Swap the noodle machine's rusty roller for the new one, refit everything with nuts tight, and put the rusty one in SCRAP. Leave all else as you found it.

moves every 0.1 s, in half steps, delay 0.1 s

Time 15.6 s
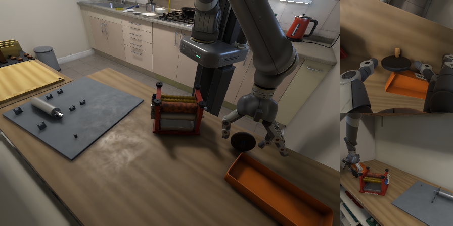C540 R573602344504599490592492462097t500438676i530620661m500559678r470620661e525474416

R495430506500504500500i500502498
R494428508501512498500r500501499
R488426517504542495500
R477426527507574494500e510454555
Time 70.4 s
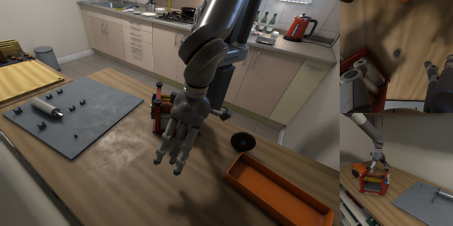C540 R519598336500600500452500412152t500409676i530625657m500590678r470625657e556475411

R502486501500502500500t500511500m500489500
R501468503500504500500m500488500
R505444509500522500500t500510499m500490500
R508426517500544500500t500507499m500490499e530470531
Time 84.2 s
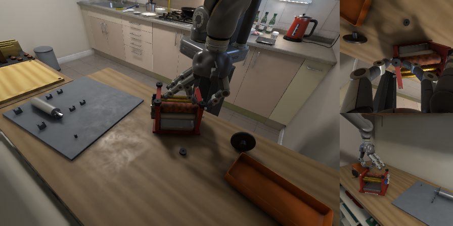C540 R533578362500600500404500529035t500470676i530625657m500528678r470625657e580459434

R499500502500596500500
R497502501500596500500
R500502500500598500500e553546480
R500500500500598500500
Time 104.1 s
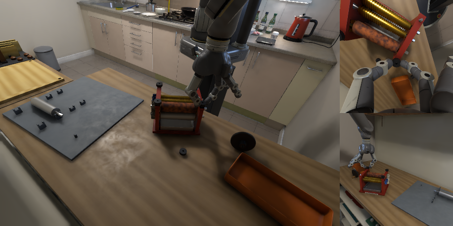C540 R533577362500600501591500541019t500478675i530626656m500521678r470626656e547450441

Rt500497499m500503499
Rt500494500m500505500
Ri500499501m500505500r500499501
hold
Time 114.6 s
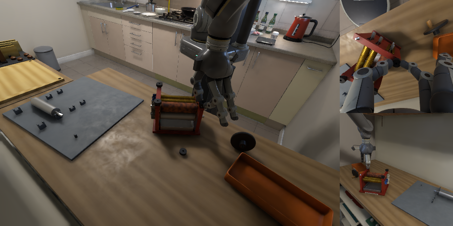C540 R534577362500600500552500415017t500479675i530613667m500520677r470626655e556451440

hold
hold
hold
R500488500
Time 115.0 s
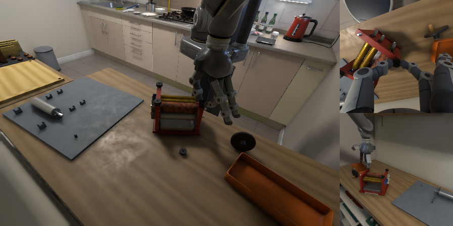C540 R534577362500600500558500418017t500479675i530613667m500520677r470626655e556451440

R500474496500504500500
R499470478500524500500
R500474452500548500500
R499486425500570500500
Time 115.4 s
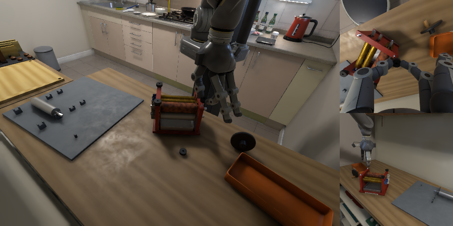C540 R533571359500600500546500411017t500479675i530613667m500520677r470626655e556451441

R497498406500586500500e527548427
R498516404500590500500e531562418
R500538410498584499500e527570418
R499566431498566499500
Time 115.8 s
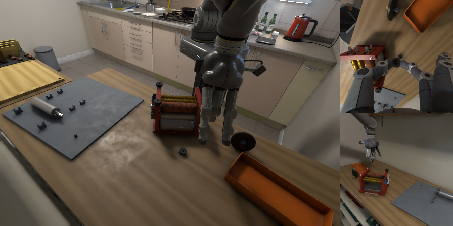C540 R533573338500600501483501401017t500479675i530613667m500520677r470626655e561461425

R498586453498546499500
R497598472497528501500
R500602485497514501500
R500596496
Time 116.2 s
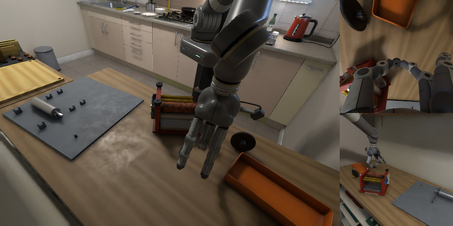C540 R533592329500600501453501412017t500479675i530613667m500520677r470626655e564476411

R497584501
R498562504498500499500e504528482
R501542503
R500528500
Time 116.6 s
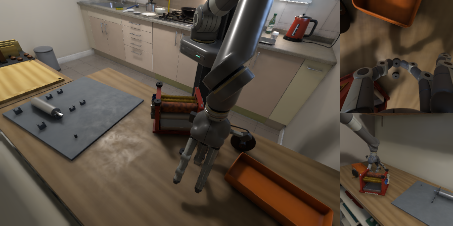C540 R533609328500600501452501413017t500479675i530613667m500520677r470626655e565485404

R499520502
R500510500
R500502500497500501500
hold
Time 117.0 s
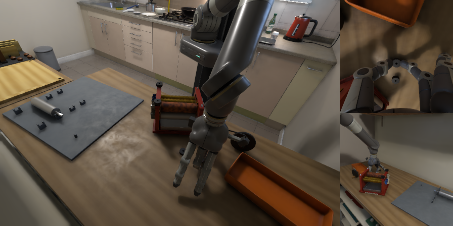C540 R533612328500600500452500412017t500479675i530613667m500520677r470626655e564487403

hold
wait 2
Rt500514495i500503498m500478491
Rt500500499i500501500m500499500
Rt500499500m500501500
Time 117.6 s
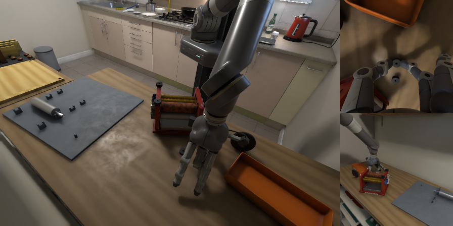C540 R533612328500600500452500412017t500479675i530613667m500520677r470626655e565487403

Rt500498500m500502500
Rt500497500m500503500
Rt500494500i500502499m500505500
Rt500493500i500507495m500505500r500499501
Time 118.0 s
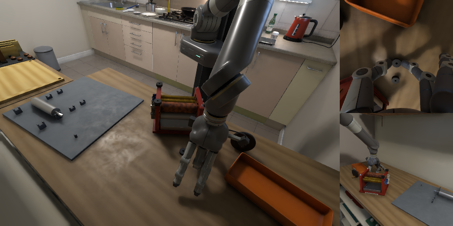C540 R533612328500600500452500412024t500476675i530613666m500523678r470626655e565487403

Rt500495500i500509493
Ri500507494
Ri500505495
R500492500r500500501
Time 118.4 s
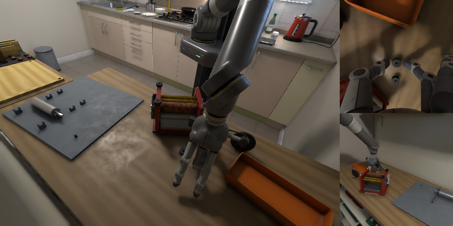C540 R533612328500600500452500412034t500470675i530621661m500528678r470625656e565487403

R500478500i500505496
R499460502i500505496
R499446502
R500444500
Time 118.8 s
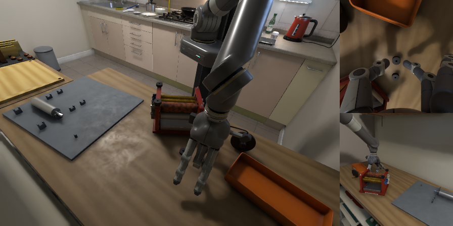C540 R533608328500600500452499412035t500470675i530622660m500528678r470625656e565484405

R502454501
R500472500
hold
R500498500
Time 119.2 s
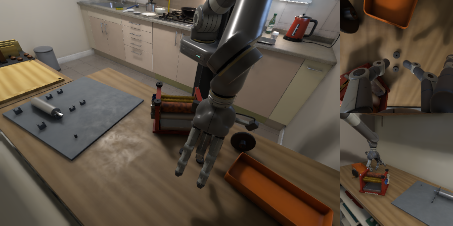C540 R533598328500600500452499412035t500470675i530625657m500528678r470625657e565479408

hold
hold
Rt500492500m500508500
Rt500483500m500517500
Rt500476500m500524500
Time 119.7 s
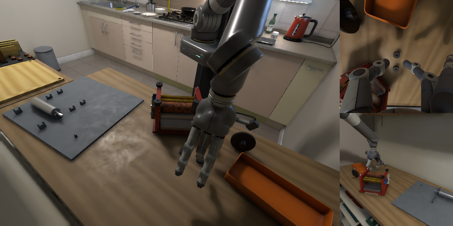C540 R533597328500600500452500412037t500469675i530625657m500529678r470625657e565479408

Rt500472500m500527500
Rt500472500m500528500
Rt500473500m500528500
Rt500471500m500527500
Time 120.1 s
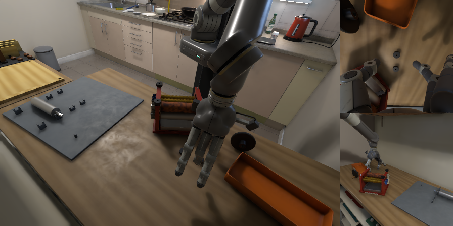C540 R533597328500600500452500412096t500441676i530625657m500560678r470625657e565479408

Rt500477501m500522500
Rt500485500m500513499
Rt500494500
R499492502t500509500m500491500
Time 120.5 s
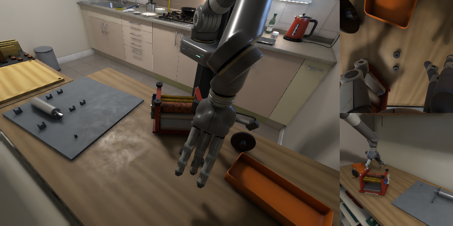C540 R533597328500600500452500412152t500412677i530625657m500590678r470625657e565479408

R499474502t500509499m500488500
R500452504500494500500t500509499m500489500
R499430513500484500500t500507498m500489499
R501416527501468498500t500507499m500489500e493450543
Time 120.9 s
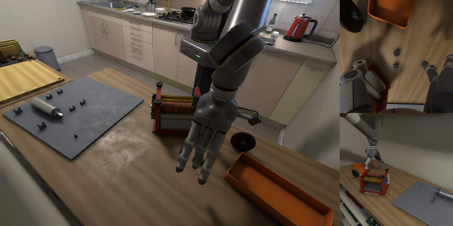C540 R533592329500600500453499412135t500420677i530625657m500579678r470625657e564476411

R501414547501444498500t500506500m500489500
R501428564501422498500t500506500m500488500
R500450577501406498500t500507500m500488500
R499470583501400498500t500508500m500488500
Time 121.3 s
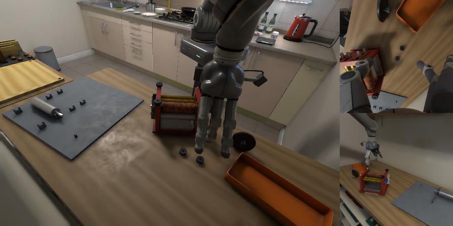C540 R533574338501600499493499400115t500427676i530625657m500565678r470625657e561462424

R501486584501398498500t500508500m500488500
R501498584500398500500t500508500m500488500e477462564
R501502584500398500500t500509500m500488500e482466562
R502504582499400497500t500509500m500488500e480470559
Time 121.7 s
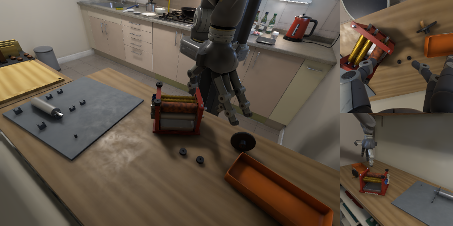C540 R533570357502600499566498424092t500435676i530625657m500551678r470625657e554451440

R500508577499406497500t500510500m500488500
R499514564500422500500t500510500m500488500
R501516545500446500500t500509500m500488500
R502514525501470498500t500511500m500490500
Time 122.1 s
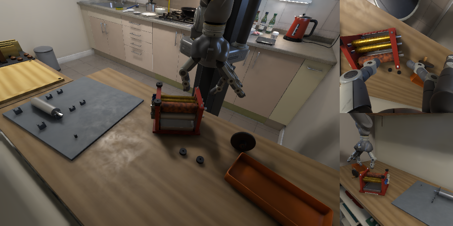C540 R533572373503600499599497486068t500446676i530625657m500537678r470625657e550445452

R499508511501488498500t500512500m500495500
Rt500512500m500496500
Rt500512499m500498500
Rt500513499
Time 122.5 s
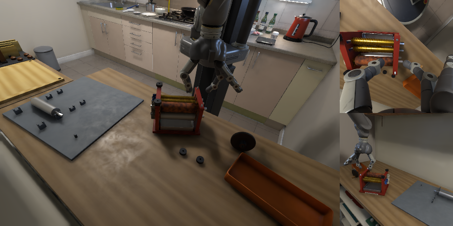C540 R534574377504600500600496500046t500458676i530625657m500528678r470625657e549445454

Rt500504499m500495499
Rt500510497i500497502m500482494r500497503
Rt500505500i500500499m500501500r500499500
Rt500509498i500498502m500492497r500498501
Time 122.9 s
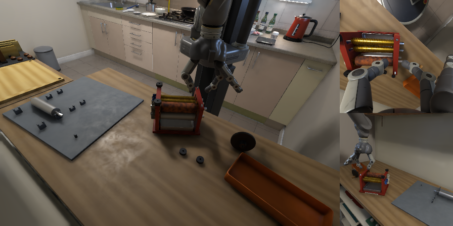C540 R534574377504600500600496500030t500468675i530624658m500521677r470624657e549445453

Rt500501501i500502498m500510503r500502498
hold
hold
Rt500499501i500505496
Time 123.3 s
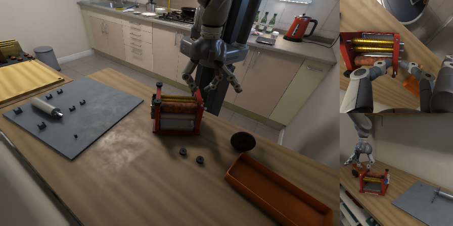C540 R534574377504600500600496499027t500473675i530622660m500523677r470624657e549445453

Ri500505496
R500502500
hold
hold
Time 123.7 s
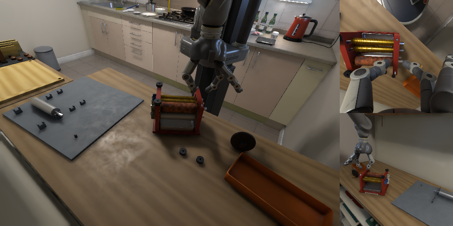C540 R534574377504600500600496499031t500472676i530624658m500526678r470625657e549445453

hold
R500512500
R498524499
R498530499
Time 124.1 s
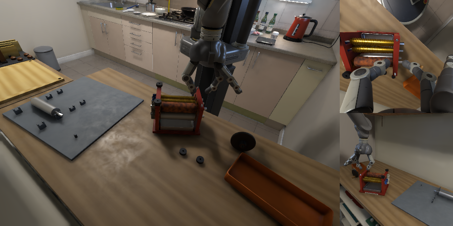C540 R534576377504600500600496499031t500472676i530625657m500526678r470625657e549445452

R499528502
R499524502
R500520500
R500512500
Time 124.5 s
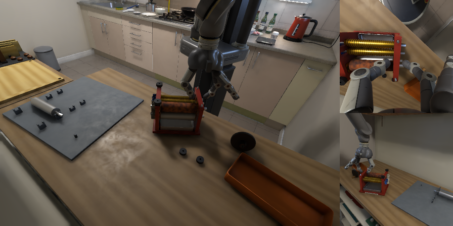C540 R533582377504600500600496499031t500472676i530625657m500526678r470625657e548447449

hold
hold
hold
Rt500504500m500496500
Rt500505500m500495500
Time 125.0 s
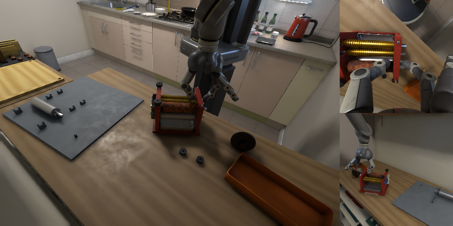C540 R533583377504600500600496499031t500472676i530625657m500526678r470625657e548447448

Rt500505500m500495500
Rt500505500m500495500
Rt500505500m500495500
Rt500505500m500495500
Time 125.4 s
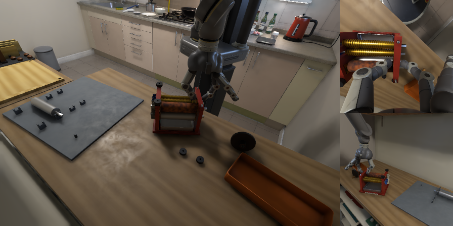C540 R533583377504600500600496499019t500477676i530625657m500520678r470625657e548447448

Rt500505500m500495500
Rt500501500m500499500
Rt500510496i500498502m500484493r500497503
Rt500520490i500495505m500468483r500493506
Rt500528486i500492507m500458475r500493506
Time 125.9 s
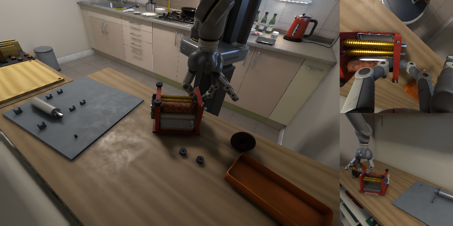C540 R533583377504600500600496499012t500481676i530624658m500516678r470624658e548447448

Ri500492507r500492506
Ri500492506r500492506
Ri500492506r500492506
Ri500493505r500492505
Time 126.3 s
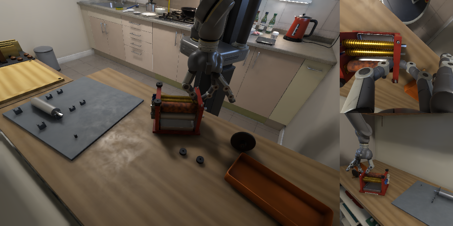C540 R533583377504600500600496499010t500482675i530614666m500516677r470614666e548447448

Ri500493505r500492505
R500486500i500496503r500492505
R500474500r500492505
R502468501i500500499r500492504
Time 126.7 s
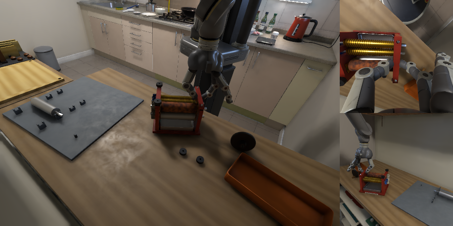C540 R533581377504600500600496500010t500482675i530607671m500516677r470605672e548447448

R499464497499504502500
R496464480501526503500
R493466462502552501500r500496501
R490476445502574501500e515514467
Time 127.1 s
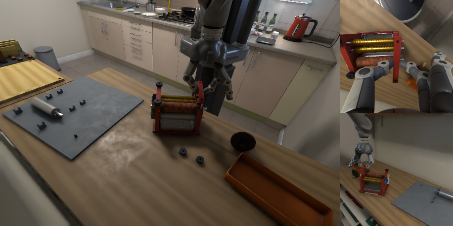C540 R533573374503600499599497485010t500482675i530602674m500516677r470597675e549445452

R489486433502588501500
R489492429501594503500
R487496428499596502500
R489500429497596501500
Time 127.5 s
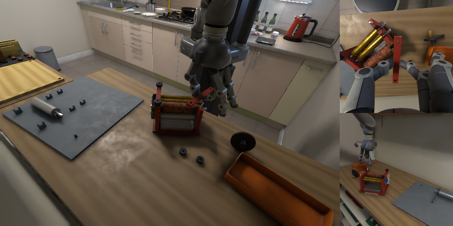C540 R530570359502600499567498426010t500482675i530602674m500516677r470594676e552449442

R489508429497596501500e529538441
R489522429497596501500
R488538431497594501500
R488560440496582500500
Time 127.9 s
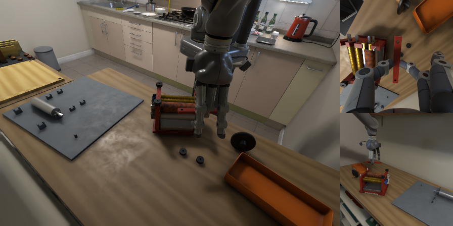C540 R528574343499600498499498400010t500482675i530602674m500516677r470594676e558458429

R491580452496568500500
R494592466497546501500
R496596480497526501500e511552452
R497588492496512500500e506544463
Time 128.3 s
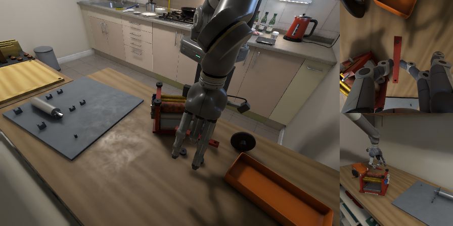C540 R526592333498600498455497411010t500482675i530602674m500516677r470594676e562472414

R497576501
R498558504498500499500
R498540504
R501526503
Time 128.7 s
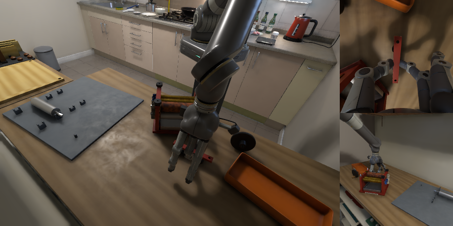C540 R526608332498600497452496413010t500482675i530602674m500516677r470594676e562480407

R501518503
R500508500
hold
hold
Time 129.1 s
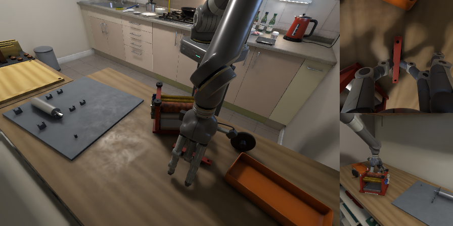C540 R526611332498600497452496412010t500482675i530602674m500516677r470594676e562482406

R499500502t500520491i500505497m500468484
Rt500507498i500502499m500488496
Rt500499500i500501500m500501500
Rt500498500m500502500
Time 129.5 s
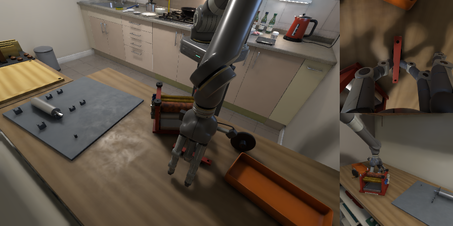C540 R526611332498600496452496412011t500481675i530603673m500516678r470594676e562482406

Rt500497500m500503500
Rt500496500i500498501m500503500
Rt500489500i500511493m500510500r500514493
Rt500491500i500513491m500509500r500517491
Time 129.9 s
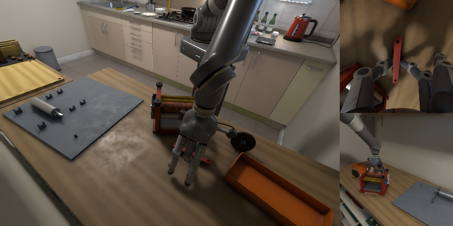C540 R526611332498600497452496412019t500478676i530602674m500520678r470594676e562482406

Rr500521488
Ri500509493r500515490
R500498500i500511491r500512491
R500484500r500508493
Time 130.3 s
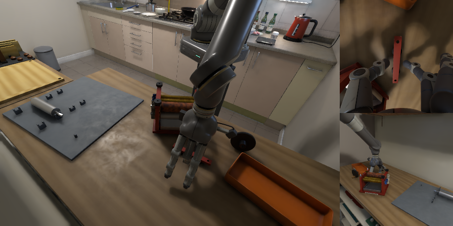C540 R526611332498600497452496412035t500470676i530616664m500528678r470617663e562482406

R500466500r500506495
R502444501i500503497
R499428502500502500500
R497412507500510500500
